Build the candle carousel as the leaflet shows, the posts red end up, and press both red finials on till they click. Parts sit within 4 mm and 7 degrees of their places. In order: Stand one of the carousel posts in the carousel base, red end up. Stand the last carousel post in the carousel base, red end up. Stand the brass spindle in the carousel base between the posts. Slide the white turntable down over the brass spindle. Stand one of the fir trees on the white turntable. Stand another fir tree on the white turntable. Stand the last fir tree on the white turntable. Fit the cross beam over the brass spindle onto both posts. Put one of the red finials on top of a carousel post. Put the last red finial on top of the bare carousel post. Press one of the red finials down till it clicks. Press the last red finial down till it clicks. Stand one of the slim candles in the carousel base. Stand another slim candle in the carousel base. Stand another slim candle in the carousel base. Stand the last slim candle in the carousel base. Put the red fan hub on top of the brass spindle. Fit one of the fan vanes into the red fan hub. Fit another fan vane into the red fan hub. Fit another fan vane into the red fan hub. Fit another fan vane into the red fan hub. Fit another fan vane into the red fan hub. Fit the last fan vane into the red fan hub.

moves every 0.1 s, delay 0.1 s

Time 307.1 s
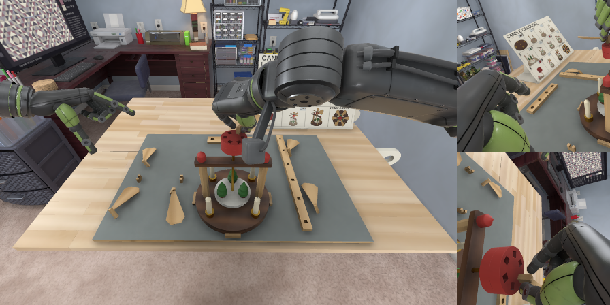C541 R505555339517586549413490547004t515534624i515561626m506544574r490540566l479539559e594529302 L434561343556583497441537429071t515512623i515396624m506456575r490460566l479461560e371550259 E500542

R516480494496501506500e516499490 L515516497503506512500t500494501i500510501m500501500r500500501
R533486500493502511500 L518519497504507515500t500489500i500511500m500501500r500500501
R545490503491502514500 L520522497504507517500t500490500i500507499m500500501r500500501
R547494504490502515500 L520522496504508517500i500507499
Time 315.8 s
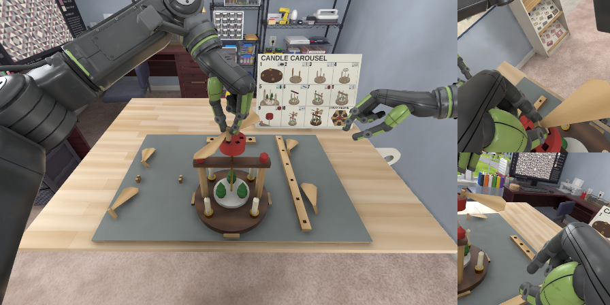C541 R570559343445583498441463571004t515534624i515561626m506544574r490540566l479539559e631552260 L500551332496598480410505544000t515463624i516444625m507456565r490457557l478458552e429532311 E500542

L499501498500500501500
L499501498500500502500
hold
L499500499
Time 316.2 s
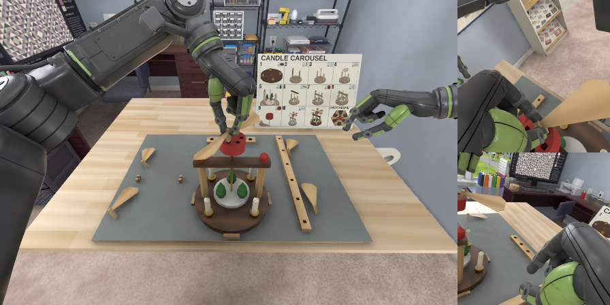C541 R570559343445583498441463571004t515534624i515561626m506544574r490540566l479539559e631552260 L500552332494598479410504544000t515463624i516444625m507456565r490457557l478458552e429532311 E500542

L499502499
L499503498
L498504498
L498505499
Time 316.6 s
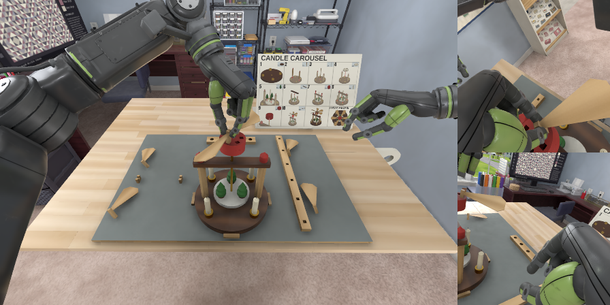C541 R570559343445583498441463571004t515534624i515561626m506544574r490540566l479539559e630552260 L500553332494598480410504544000t515463624i516444625m507456565r490457557l478458552e429532311 E500542

L498506499
L499505498
L499503498
hold
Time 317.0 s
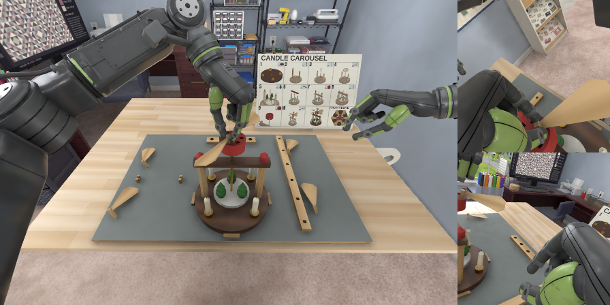C541 R570559343445583498441463571004t515534624i515561626m506544574r490540566l479539559e631552260 L500556332494598480410504544000t515463624i516444625m507456565r490457557l478458552e428534311 E500542

hold
Lr500501501
Lt500497499i500503499r500501500
L498499499t500501500i500499500r500499500
Lt500502500i500498500r500499499
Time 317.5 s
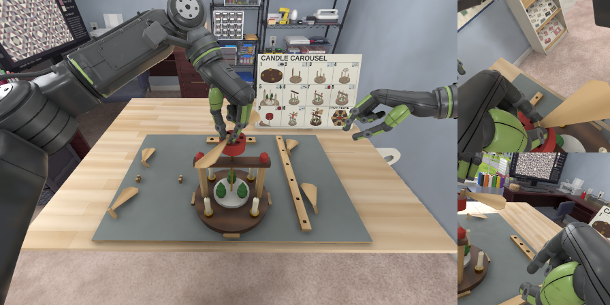C541 R570559343445583498441463571004t515534624i515561626m506544574r490540566l479539559e631552260 L500556332494598480410504544000t515463624i516444625m507456565r490458558l478458552e428534311 E500542

Lt500503500i500497500
hold
Li499497500r500500501
Lm500500502r500502504l501502503
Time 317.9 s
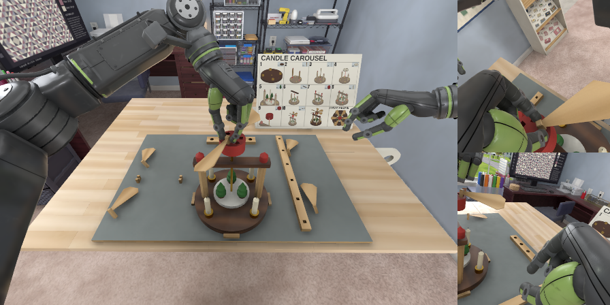C541 R570559343445583498441463571004t515534624i515561626m506544574r490540566l479539559e631552260 L500556332494598480410504544003t515466624i516441625m507456565r490457557l478458552e428534311 E500542

Lr500501504l500501503
Lm500501507r500502506l501503504
Lr500501505l501502503
Lr500502503l501501503
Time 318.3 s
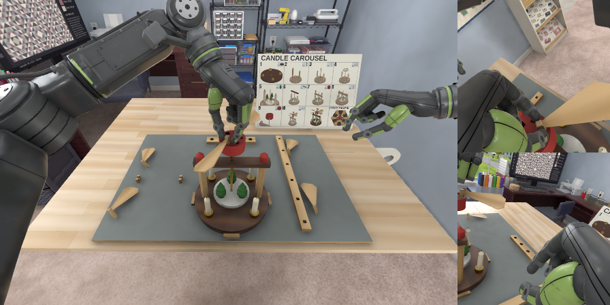C541 R570559343445583498441463571004t515534624i515561626m506544574r490540566l479539559e631552260 L500556332494598480410504544004t515466624i515439626m507457569r490459563l479461556e428534311 E500542

Lm500500502r500500502
Rt500498500i500501500 Lm499500502
R496504505500498498500 L497491499500499500500l500500501
R492513514500496494500 L495480500500498499500l500500501
R487521523499494490500t501497500i500502500 L486478502499493498500e490489495
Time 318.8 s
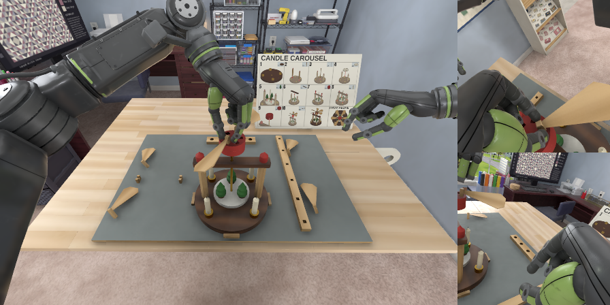C541 R569560344446584497439463571005t515532624i515562626m506544574r490540566l479539559e630553261 L500555332494598479410504544003t515466624i515439626m506457573r490460566l479461558e428533311 E500542

R484527530500493487500t501499500i500501500 L473486505499487496500
R482529533500492486500t500498500i499502500 L465492505498484494500
R482530532500492486500 L463493504498482494500
R483530532500492485500i500502500e470497540 L464495504498482494500
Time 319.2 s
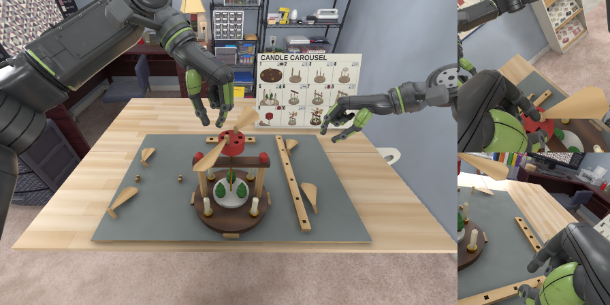C541 R564572357462592492427475564008t515530624i515563626m506544574r490540566l479539559e622555278 L490548334503597477404509528003t515466624i515439626m506457574r490460566l479461559e416532307 E500542

R484530531500491485500 L465496504498483494500
R484530532501491486500i500501500 L465498504498483494500e464506478
R484532532501492486500 L464501504498482494500e464508475
R485529530500492486500 L463502504498482494500
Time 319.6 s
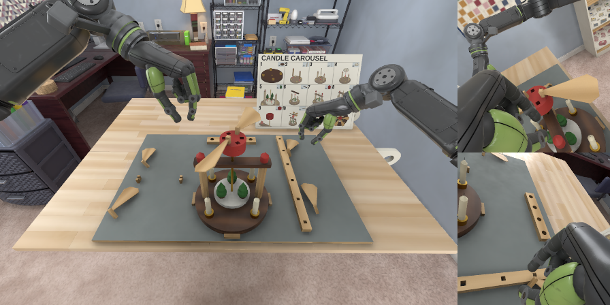C541 R558586371484598488415493553009t515530624i515564626m506544574r490540566l479539559e607555295 L476547336518596477402519501003t515466624i515439626m506457574r490460566l479461559e399535298 E500542

R485526528500493487500 L464502504498483494500
R488521522501494490500 L465503504498483494500
R492514515501496493500 L465504504497483494500
R496508508501498495500 L467507503497483494500
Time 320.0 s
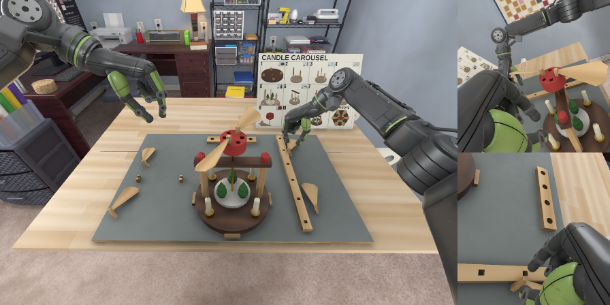C541 R553598384503599487410509543010t515530624i515564626m506544574r490540566l479539559e586554309 L461548339533593481407527474003t515466624i515439626m506457574r490460566l479461559e386540286 E500542

R499503501500499498500 L469511502497483494500e479508471
L470514503497482494500
L471516503498482494500
L473517502498484495500
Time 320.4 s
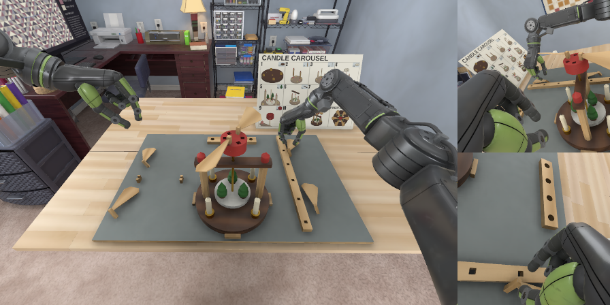C541 R552601386508599487410513541010t515530624i515564626m506544574r490540566l479539559e579553311 L447553341546588487421534449003t515466624i515439626m506457574r490460566l479461559e376545272 E500542

L475515502498486495500
L480512502498488496500
L486508501498491497500
L493504500499495498500
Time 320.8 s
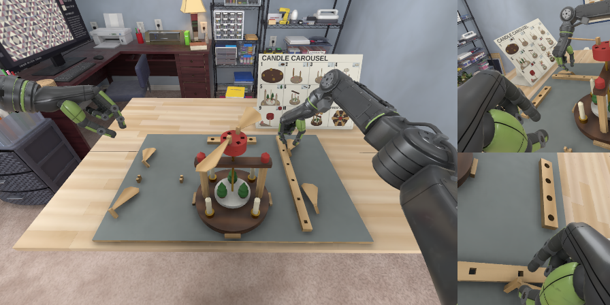C541 R552601387508599487410512541010t515530624i515564626m506544574r490540566l479539559e579553311 L436560343554584496437537432003t515466624i515439626m506457574r490460566l479461559e371549261 E500542

L498501499
hold
hold
L501498499
hold
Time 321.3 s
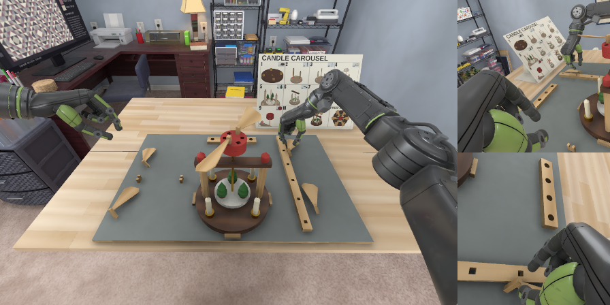C541 R552601387508599487410512541010t515530624i515564626m506544574r490540566l479539559e579553311 L434561343556583497441538429003t515466624i515439626m506457574r490460566l479461559e370549259 E500542

R502498498 L502498499
L503498499
R502499498 L503498499
hold
hold
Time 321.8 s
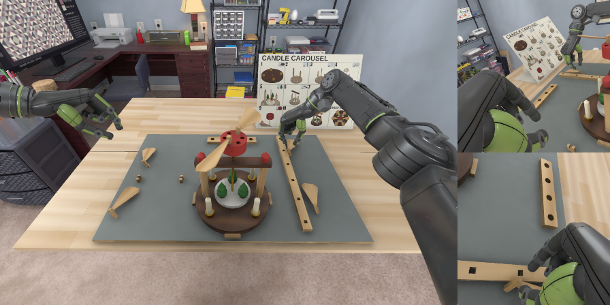C541 R552601387508599487410512541010t515530624i515564626m506544574r490540566l479539559e579553311 L434561343556583497441538429003t515466624i515439626m506457574r490460566l479461559e370549259 E500542

hold
R501507496
R502514495501499500500
R503516496
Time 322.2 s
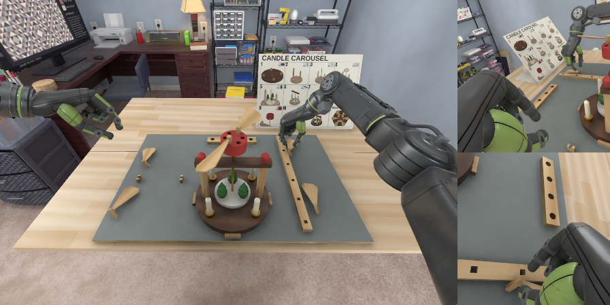C541 R552603386508599487410513541010t515529624i515564626m506544574r490540566l479539559e580554311 L434561343556583497441538429003t515466624i515439626m506457574r490460566l479461559e371549259 E500542

R502513497
R501507497
hold
R501499498
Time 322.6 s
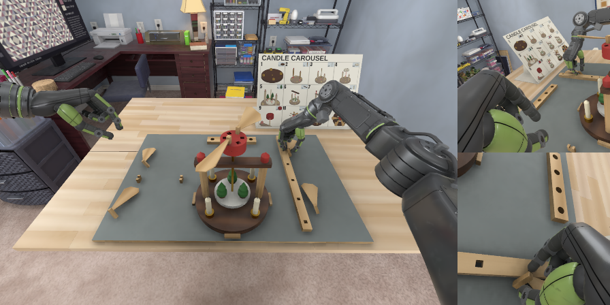C541 R553608386508599488409512541010t515530624i515564626m506544574r490540566l479539559e581558310 L434561343556583497441538429003t515466624i515439626m506457574r490460566l479461559e370549259 E500542

Rt500504500i500495500
hold
Rt500504500i500494500
Rt500504500i501494500
Ri501494500
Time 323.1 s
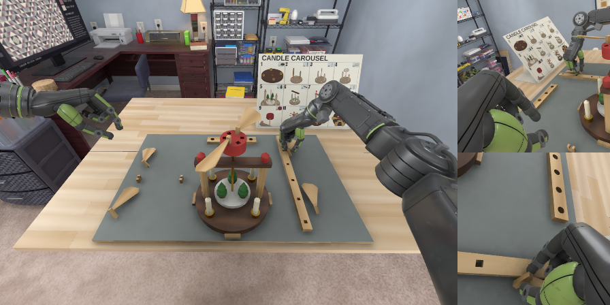C541 R553608386508599488410512541003t515533624i516559626m506544574r490540566l479539559e581558310 L434561343556583497441538429003t515466624i515439626m506457574r490460566l479461559e370549259 E500542

Rt500504500i501494500
Rt500501500i500497499
Rt501506498i501493497m500500499r500500499
Rt501511496i502488494m500500497r500500497l500500498
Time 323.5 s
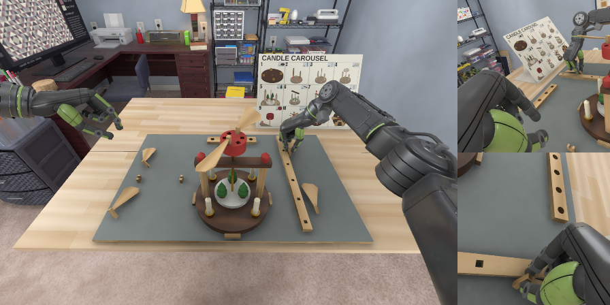C541 R553608386508599488410512541000t515534625i516554626m506544574r490540566l479539559e581558310 L434561343556583497441538429003t515466624i515439626m506457574r490460566l479461559e370549259 E500542

Rt502517494i502489494l501500497
Rm500500497r500500497
Rt502517495i503486495m500500497r500500497l501501497
Rm500500497
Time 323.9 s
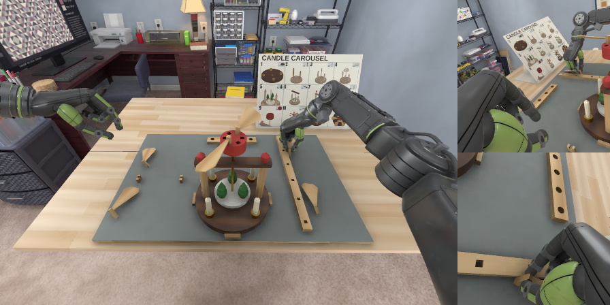C541 R553608386508599488410512541000t515536624i516554625m506544571r490540563l479539556e581558310 L434561343556583497441538429003t515466624i515439626m506457574r490460566l479461559e370549259 E500542

Rt501514496i502484495m500500497r500500497l500500498
Ri501483493m500500497r500501497l500500498
R501497498
R501488498t504515495m500500497r500501498l500501498
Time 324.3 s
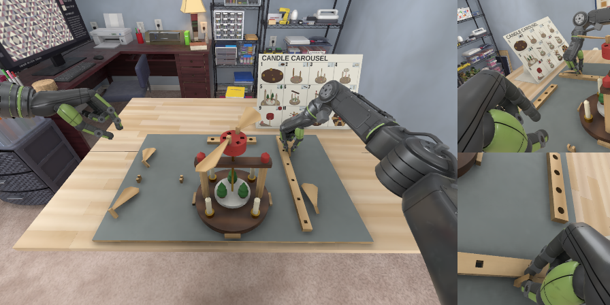C541 R553608386508599488410512541000t514537624i517554626m506544567r490540559l479540554e581558310 L434561343556583497441538429003t515466624i515439626m506457574r490460566l479461559e370549259 E500542

R500477498500499501500
R496467495501496502500i500485494m500500497r500501498
R492460491502494502500
R490454489503491503500m500501498l500501499e506479498 Le501501502
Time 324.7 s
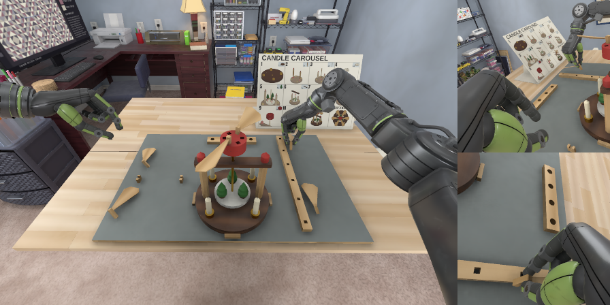C541 R551597384507599489408510537000t514536624i518553626m506544564r490541557l479540552e582554310 L434561343556583497441538429003t515466624i515439626m506457574r490460566l479461559e370549259 E500542

R489450488503489504500t504515495i502485494r499501499
R488448488503489504500
R488449488502489504500
R488449487502489504500
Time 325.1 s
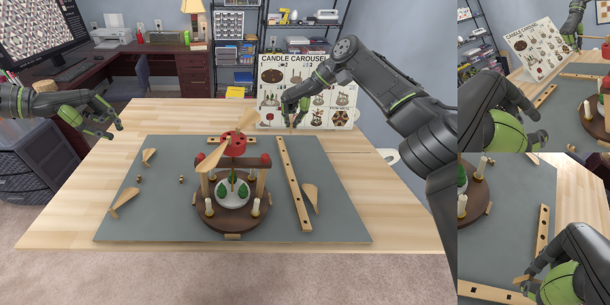C541 R546576380503600495403504523000t515536625i516554626m506545562r490542556l478541551e585545309 L434561343556583497441538429003t515466624i515439626m506457574r490460566l479461559e370550259 E500542

R488448487503489504500
R488448487503489504500
R487450486502489504500
R482455483503488504500
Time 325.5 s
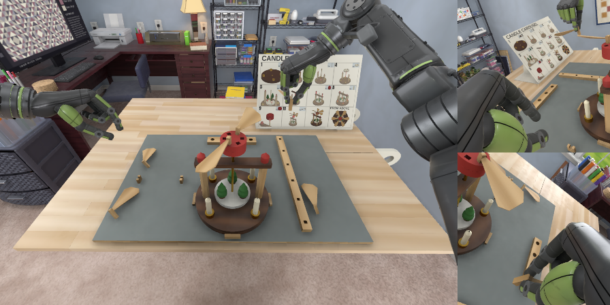C541 R540553375498600499400498506000t515536625i516554626m506545562r490542556l478541551e580535310 L434561343556583497441538429003t515466624i515439626m506457574r490460566l479461559e370550259 E500542

R476462477503487504500e491481497
R469476471503487504500
R464489467503488504500
R462496465502489504500
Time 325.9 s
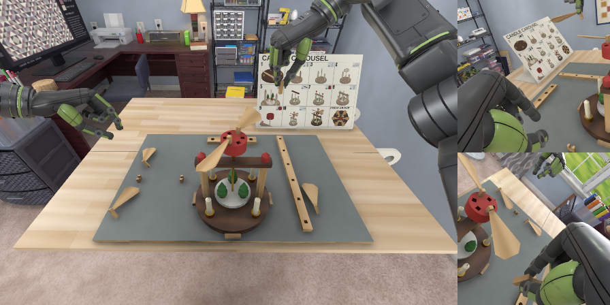C541 R528539364492600503401493486000t516536625i516554626m506545562r490542556l478541551e578528309 L434561343556583497441538429003t515466624i515439626m506457574r490460566l479461559e371550259 E500542

R460499464502489504500
R460500465502489504500
R461502465502489503500e496507503
R466510469502490503500
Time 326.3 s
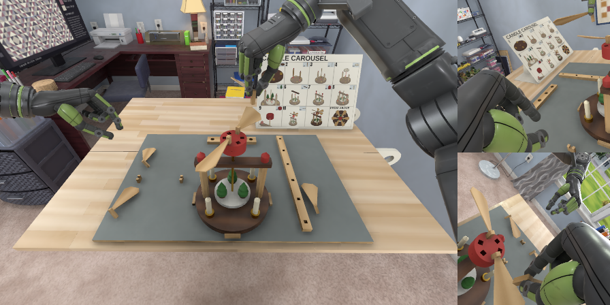C541 R510539349487599505406489469000t516536625i516554626m506545562r490542556l478541551e580533309 L434561343556583497441538429003t515466624i515439626m506457574r490460566l479461559e371550259 E500542

R474518475502491503500
R486521485501494503500
R495518493500497502500
R500510497
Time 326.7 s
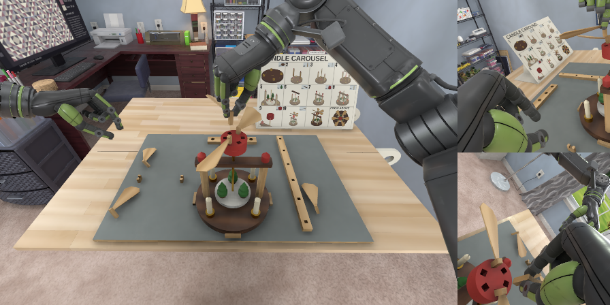C541 R500547340483598505410487458000t516536625i516554626m506545562r490542556l478541551e580538311 L435561343556583497441538429003t515466624i515439626m506457574r490460566l479461559e371550259 E500542

hold
hold
hold
R500502498503498499500
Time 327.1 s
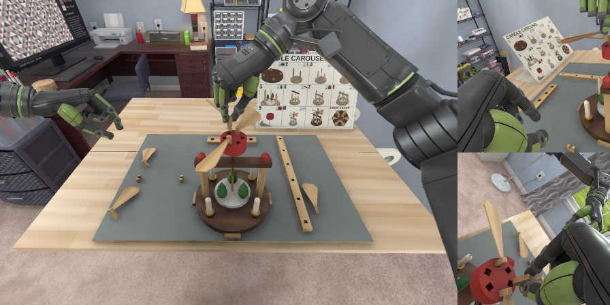C541 R500548340483598505410487458000t516536625i516554626m506545562r490542556l478541551e580540311 L434561343556583497441538429003t515466624i515439626m506457574r490460566l479461559e371550259 E500542

R500504497505496498500
R500504497505496497500
R500503497504497498500
R501503497
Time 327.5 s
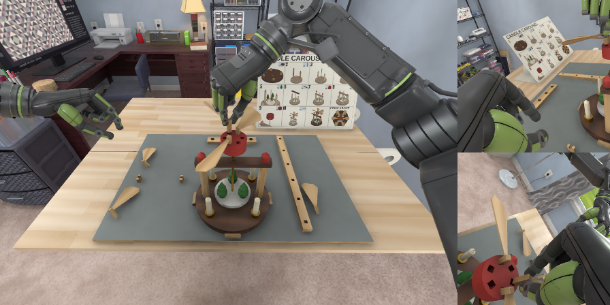C541 R499550340486598511412492452000t516536625i516554626m506545562r490542556l478541551e580540311 L434561343556583497441538429003t515466624i515439626m506457574r490460566l479461559e371550259 E500542

R502504499
R502504499500500500500
R501505499
R501506499
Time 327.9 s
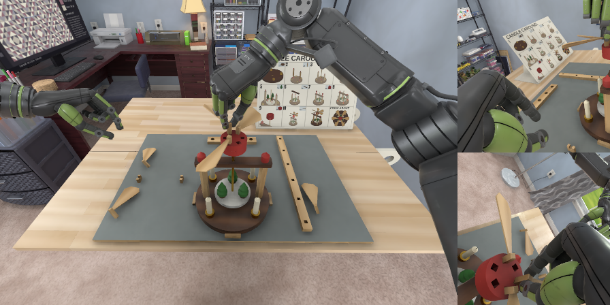C541 R500552339486598511413493452000t516536625i516554626m506545562r490542556l478541551e580541311 L435561343556583497441538429003t515466624i515439626m506457574r490460566l479461559e371550259 E500542

R501506498
R501503498
hold
hold
